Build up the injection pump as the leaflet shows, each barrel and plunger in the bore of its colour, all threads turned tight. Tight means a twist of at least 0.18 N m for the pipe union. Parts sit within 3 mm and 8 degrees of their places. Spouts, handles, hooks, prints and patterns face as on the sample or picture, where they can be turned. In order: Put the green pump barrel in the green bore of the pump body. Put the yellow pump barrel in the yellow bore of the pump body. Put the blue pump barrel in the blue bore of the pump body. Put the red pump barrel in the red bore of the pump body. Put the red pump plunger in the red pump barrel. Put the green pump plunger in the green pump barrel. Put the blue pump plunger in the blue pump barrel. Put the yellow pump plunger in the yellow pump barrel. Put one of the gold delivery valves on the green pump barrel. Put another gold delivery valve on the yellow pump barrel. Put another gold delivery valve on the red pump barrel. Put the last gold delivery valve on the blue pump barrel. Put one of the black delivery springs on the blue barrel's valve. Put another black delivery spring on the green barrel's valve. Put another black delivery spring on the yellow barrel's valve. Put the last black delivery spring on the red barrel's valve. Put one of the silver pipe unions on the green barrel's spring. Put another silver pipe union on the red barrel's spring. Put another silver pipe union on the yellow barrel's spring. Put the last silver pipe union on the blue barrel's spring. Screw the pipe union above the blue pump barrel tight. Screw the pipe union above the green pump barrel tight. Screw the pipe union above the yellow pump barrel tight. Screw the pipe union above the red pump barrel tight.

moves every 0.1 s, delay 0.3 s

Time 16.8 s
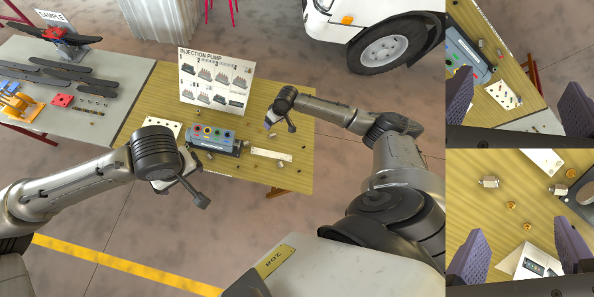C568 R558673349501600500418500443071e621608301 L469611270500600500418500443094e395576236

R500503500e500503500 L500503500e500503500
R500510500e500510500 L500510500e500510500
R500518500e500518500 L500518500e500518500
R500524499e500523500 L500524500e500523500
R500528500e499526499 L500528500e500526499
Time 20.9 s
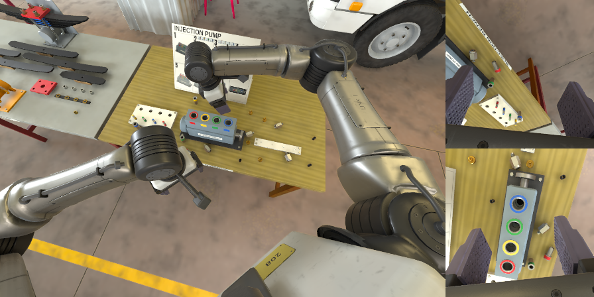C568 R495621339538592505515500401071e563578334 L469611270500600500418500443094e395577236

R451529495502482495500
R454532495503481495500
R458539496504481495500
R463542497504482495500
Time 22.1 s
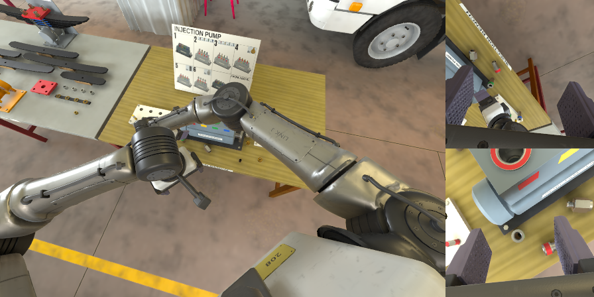C568 R448664336537578550580500440071e505590312 L469611270500600500418500443094e395576236

R501509500501496500500
R501501501
hold
R500502501500500500460
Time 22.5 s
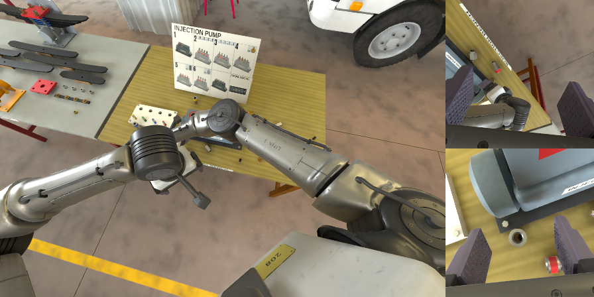C568 R447677337529574560590500457071e502599306 L469611270500600500418500443094e395576236

R500512504500500500460
R499521508500500500460
R499521508
R499514505
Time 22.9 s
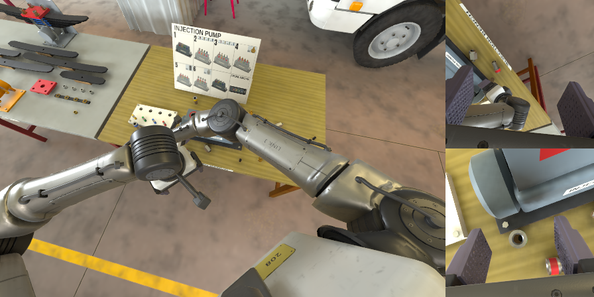C568 R447678337529574561591500458071e502599306 L469611270500600500418500443094e395576236

R499506503500500501460
R500502501500500501460
R500500501500500500460
R500500500500500500466
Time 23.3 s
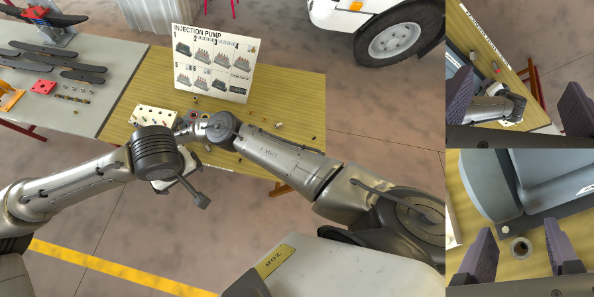C568 R446685340529574560590500457048e500605301 L469611270500600500418500443094e395576236

hold
hold
hold
R500493500
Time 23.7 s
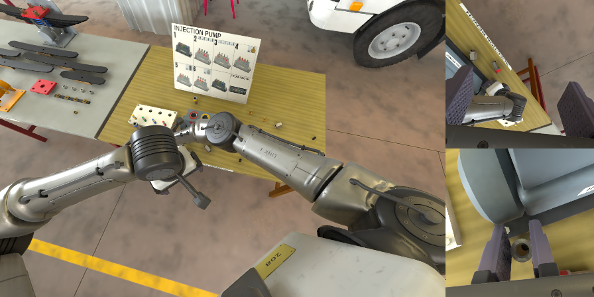C568 R446685340528574560590500457023e500606301 L469611270500600500418500443094e395576236

R500485499
R503471492
R507460483e513465528
R513455479e514461529
R517455479e517463526
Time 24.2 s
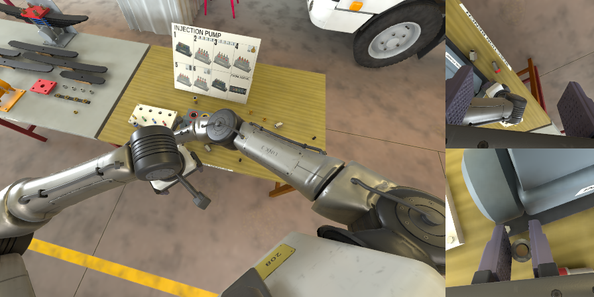C568 R446682340528575560591500457023e501603303 L469611270500600500418500443094e395576236

R523457482e522466525
R528458485e523468523
R534462489
R539465493
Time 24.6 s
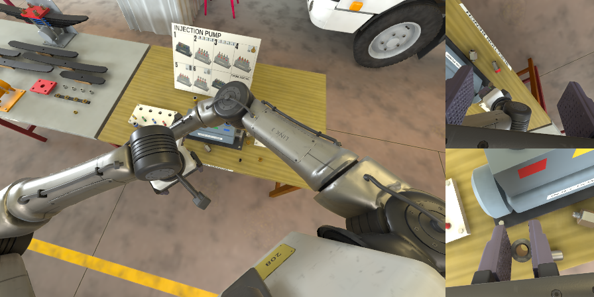C568 R451665332528574561591501458023e507589314 L469611270500600500418500443094e395576236

R544471500
R546476506
R547483514
R545489521e544484515
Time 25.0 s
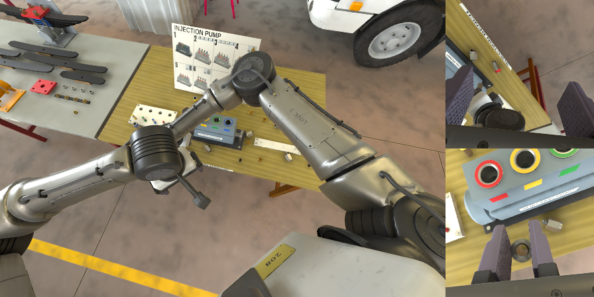C568 R464650327528575561591501458023e519577324 L469611270500600500418500443094e395576236

R540496531e541487512
R532501538
R519504538
R507505531
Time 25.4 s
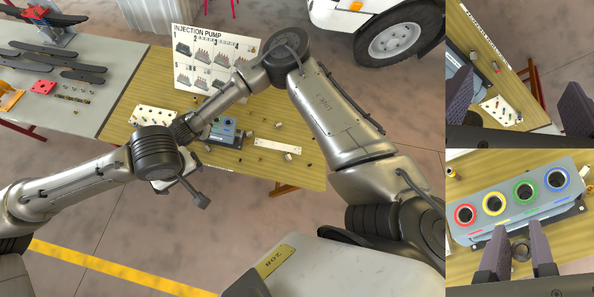C568 R480642331528574561591501458023e536569331 L469611270500600500418500443094e395576236

R500503518
hold
R500500501
hold
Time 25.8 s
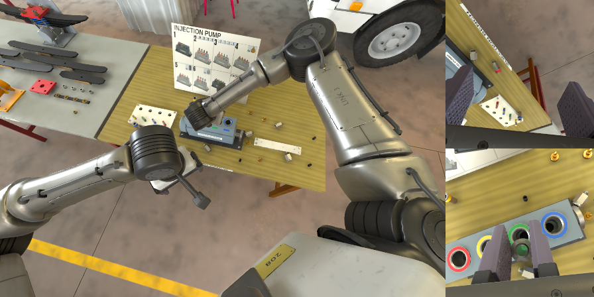C568 R491643347528575560590500457023e547567333 L469611270500600500418500443094e395576236

R500501500
R500505502
R500509503
R500510502
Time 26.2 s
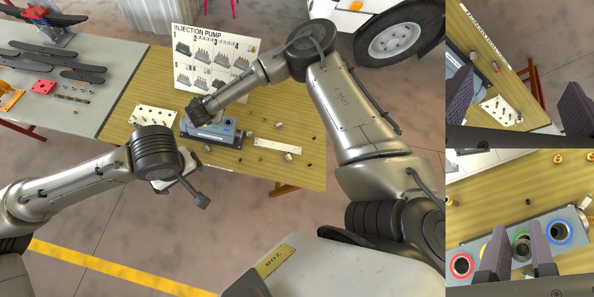C568 R491643348528574560590500457023e547568333 L469611270500600500418500443094e395576236

R500510501
R500513500
R500516500
R500518500
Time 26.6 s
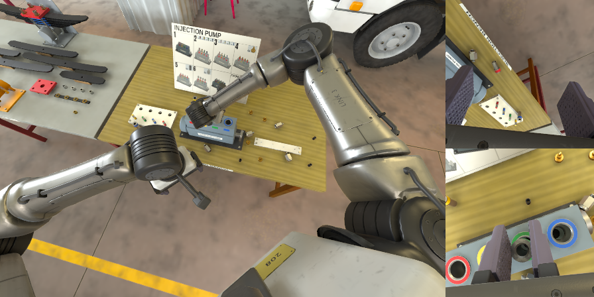C568 R491647349528574560590500457023e547570333 L469611270500600500418500443094e395576236

R500515500
R500509500
hold
hold
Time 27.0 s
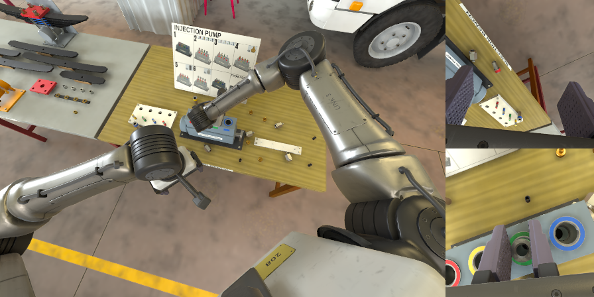C568 R491653349528574560590500457023e546574333 L469611270500600500418500443094e395576236

hold
R500500500500500500510
hold
hold
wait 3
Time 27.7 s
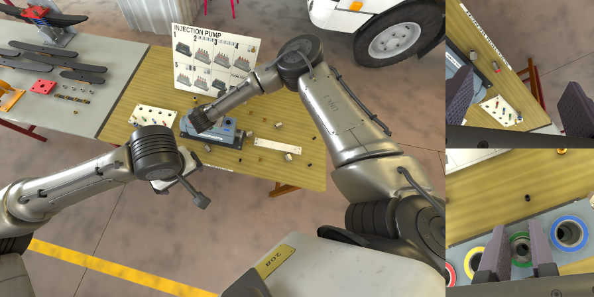C568 R491655349528574560590500457023e545575333 L469611270500600500418500443094e395576236

hold
hold
R499497499
R499492498
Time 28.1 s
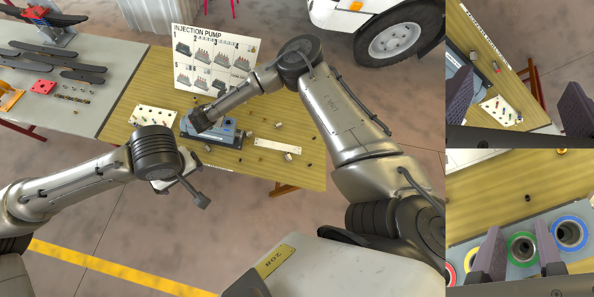C568 R491655349528574560590500457033e545575333 L469611270500600500418500443094e395576236

R498480496496500501500
R498469496493500503500e512478503
R498463498491500504500e518474504
R500463500490500505500e520476502 Le500498500
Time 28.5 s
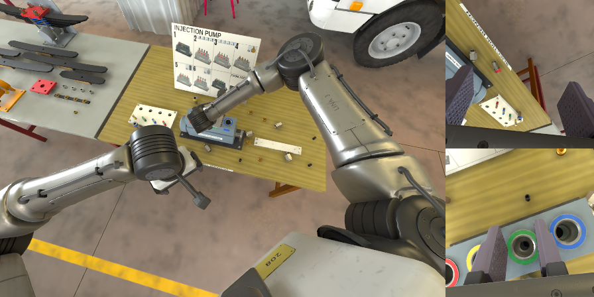C568 R491654349528574560590500457033e545574333 L469611270500600500418500443094e395576236

R501468501490500505500
R501475502491500504500
R500486502494500502500
R500495501
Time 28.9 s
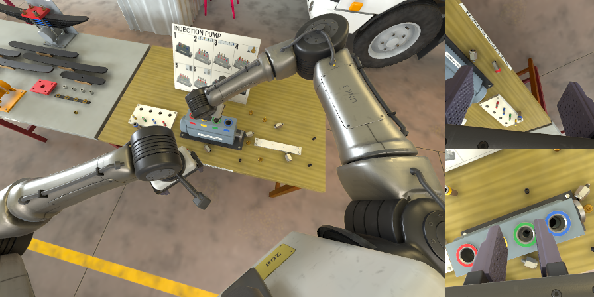C568 R490640348524582551591500458033e552566334 L469611270500600500418500443094e395576236

hold
hold
B500499499
B504495493
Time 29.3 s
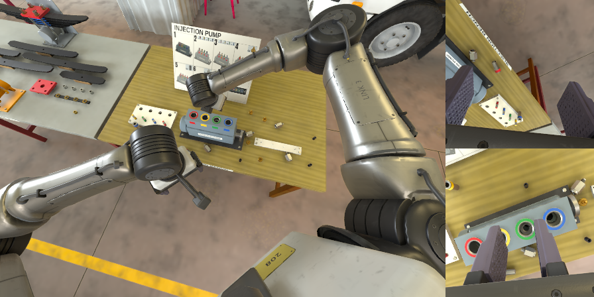C568 R491633348521587544591500458033e556562334 L469611270500600500418500443094e395576236

B513486482
B522476468
B531467455
B539460444
B546457437
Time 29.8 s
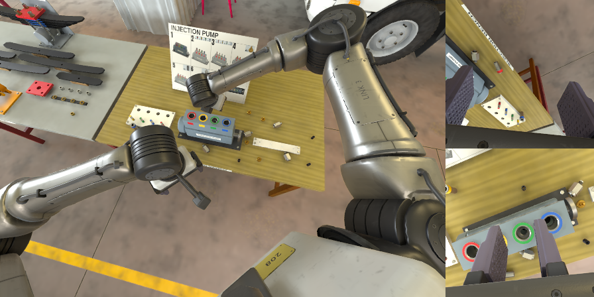C569 R491633348521588544591500458033e557562335 L468611269500600500418500443094e395576237

B550457435
B551459435
B550463438
B547470444
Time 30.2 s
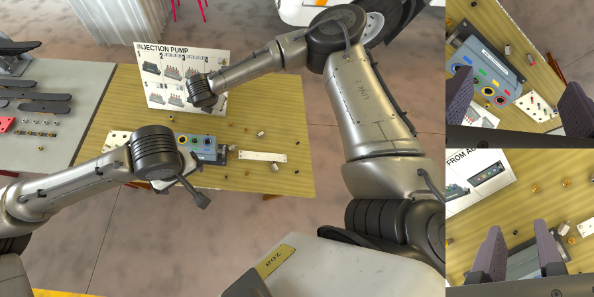C568 R491633348521587544591500458033e556562334 L469611270500600500418500443094e395576236

B540477453
B530483465
B519490478
hold
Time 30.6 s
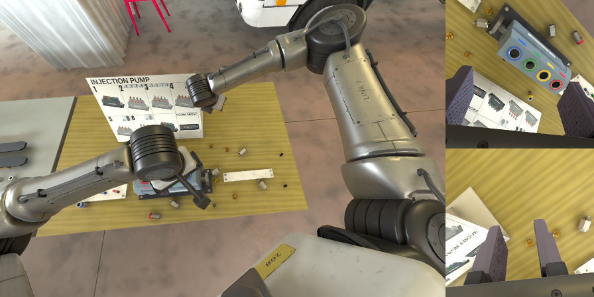C568 R491633349521587544591500458033e556562334 L469611270500600500418500443094e395576236

hold
hold
hold
hold
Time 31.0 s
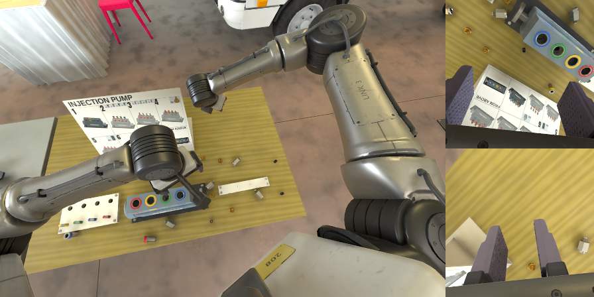C568 R491633349521587544591500458033e556562334 L469611270500600500418500443094e395576236

hold
hold
hold
hold
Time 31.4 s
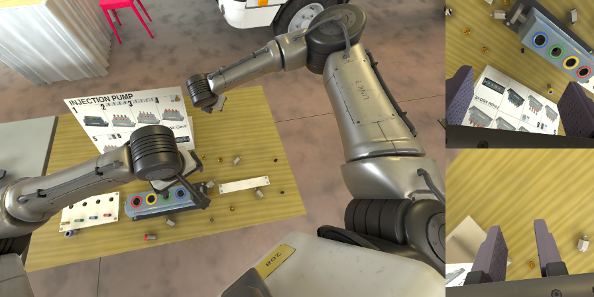C568 R491633348521587544591500458033e556562334 L469611270500600500418500443094e395576236

hold
L487506505500503500477
L474512510500506500500
L461521514500507500500
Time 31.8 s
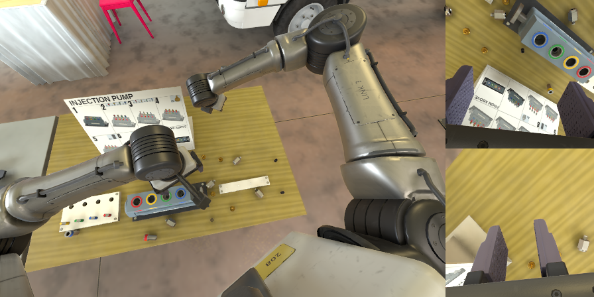C568 R491633348521587544591500458033e556562334 L469611270500600500418500443094e395576236

L456526516500507500500
L454530516500507500500
L454530517500507500500
L455532517500507500500
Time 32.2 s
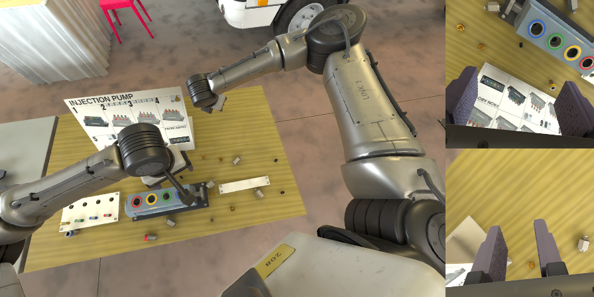C568 R491633348521587544591500458033e556562334 L460615273500600500414500449081e391578230

L455533517501507500500
L456533516501508501500
L456534516500508501500
L457535516500507500500e499509494
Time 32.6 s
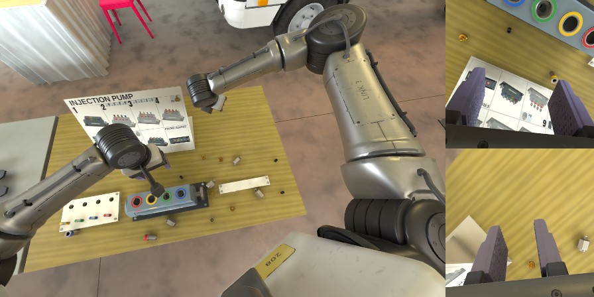C568 R491633348521587544591500458033e556562334 L441628280501600499409500458071e385584221

L458536516501507500500e500509496
L459536516501507500500
L460537516501507500500
L462540515500507500500
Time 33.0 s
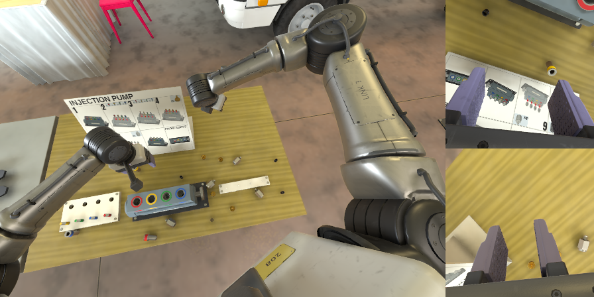C568 R491633348521587544591500458033e556562334 L423642287500600499405500468071e384588216

L464542515500508501500
L467544513501508501500
L472545512501507500500
L480542509501507500500
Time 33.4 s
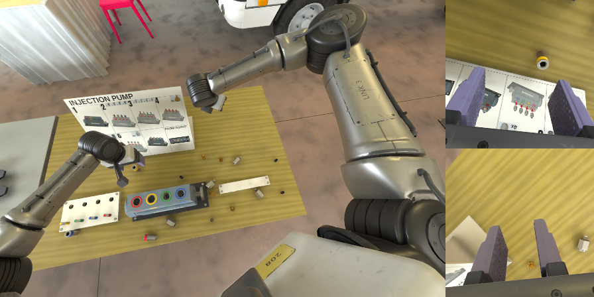C568 R491633348521587544591500458033e556562334 L406657293501600500403501477071e385594216

L489535506500507500500e515514512
L496520503e509507508
Le503501503
L500500501501500501500
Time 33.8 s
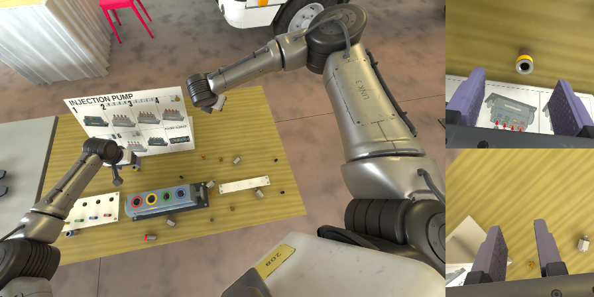C568 R491633348521587544591500458033e556562334 L394675298500600500401500488071e391602221

hold
hold
L501509499500500499460
L501517498500500499460
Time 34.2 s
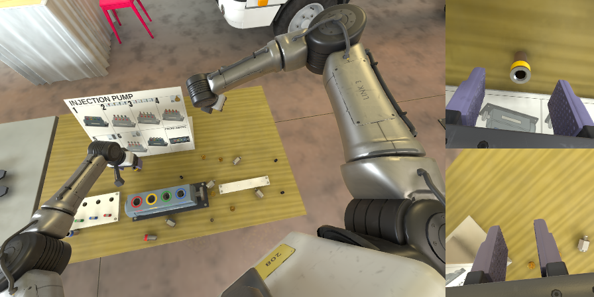C568 R491633348521587544591500458033e556562334 L393681298500600500400500492071e393604223

L501519497500500500460
L501512499500500500460
L500505500500500500460
L500501500500500500460
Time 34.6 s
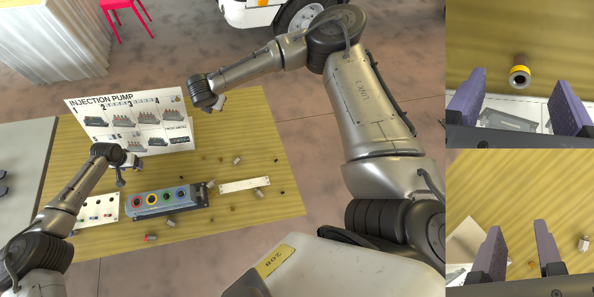C568 R491633348521587544591500458033e556562334 L393684298500600500400500492066e394606223

L500501500500500500462
hold
hold
hold
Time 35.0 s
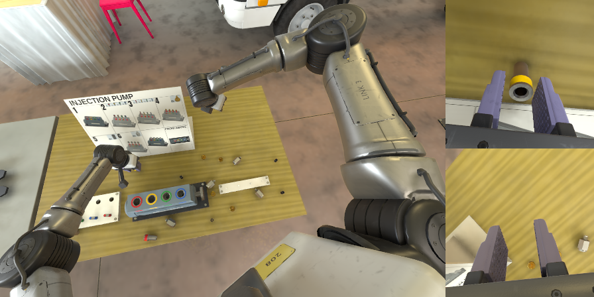C568 R491633348521587544591500458033e556562334 L393687298500600500400500492029e396607223

L500494500
L501484499
L502467498
L504452496e480474488
L508446491e478472485
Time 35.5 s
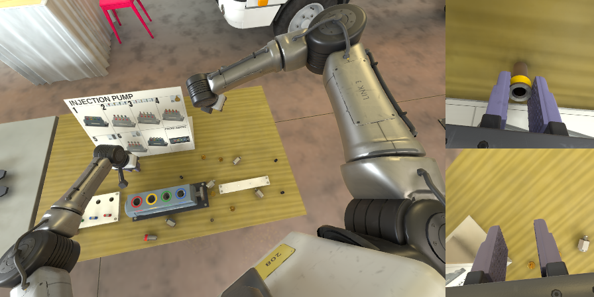C568 R491633348521587544591500458033e556562334 L393687298501600500400501492023e395607223

L514447485e479474482
L521453479e481477479
L526457474
L530464470
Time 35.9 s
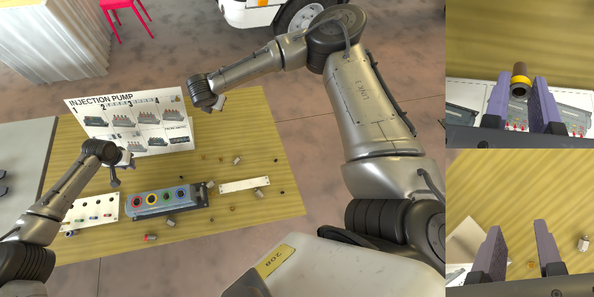C568 R491633348521587544591500458033e556562334 L395670296500600500400500492023e388598218

L534470467
L537476464
L538481462e492492483
L539488461499500500500
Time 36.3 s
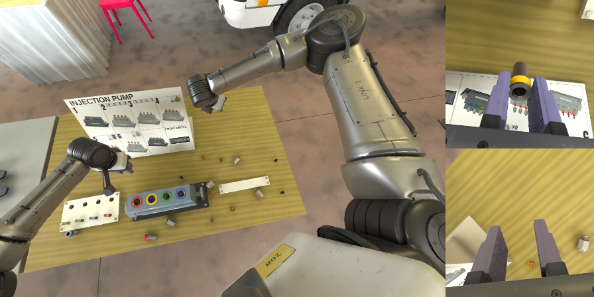C568 R491633348521587544591500458033e556562334 L404653286500600501400500492023e381590209

L538494461
L533501467
L525507475
L514506486
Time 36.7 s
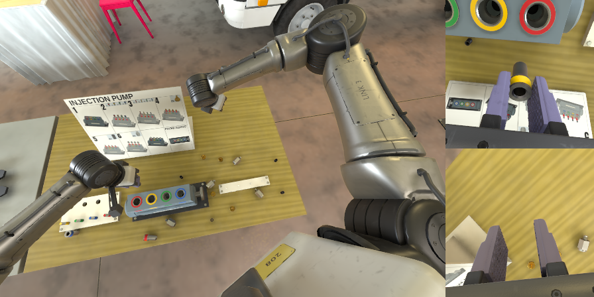C568 R491633348521587544591500458033e556562334 L418645273500600501400500492023e377587201

hold
hold
hold
L500504500501500500500
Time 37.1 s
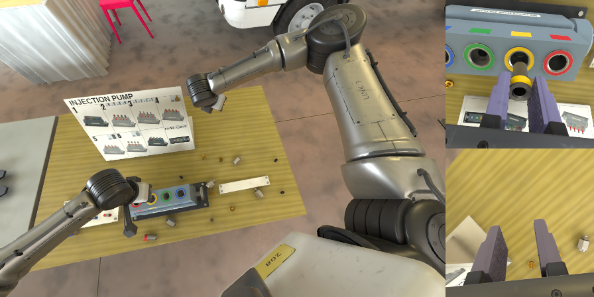C568 R491633348521587544591500458033e556562334 L430646260500600500400500492023e377590198

L500508500
L500511500501500499500
L500511500
L500515500
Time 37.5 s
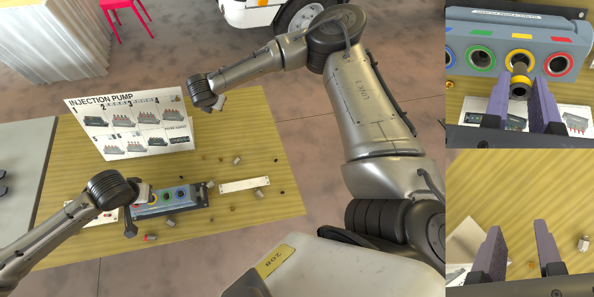C568 R491633348521587544591500458033e556562334 L430646260500600500400500492023e377590198

L500519500
L500520500
L500517500
L500510500
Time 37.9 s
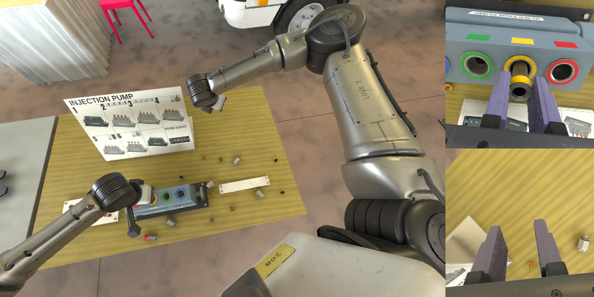C568 R491633348521587544591500458033e556562334 L430651260501600501400501492023e378593197

L500504500
Le499496501
hold
hold
